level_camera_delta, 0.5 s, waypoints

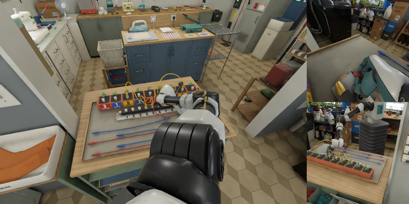R 227 683 594, 34 87 35, 65 5 -76, 11, tips 18 29 106, 18 66 108, 6 43 74, -9 40 66, -21 39 59. Base. Head -66 45. Camera 704, 0 71 70, 100 0 0

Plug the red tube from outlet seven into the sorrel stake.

R500509499500498500499t500500500i500500500m500500500r500500500l501500499 B500500500
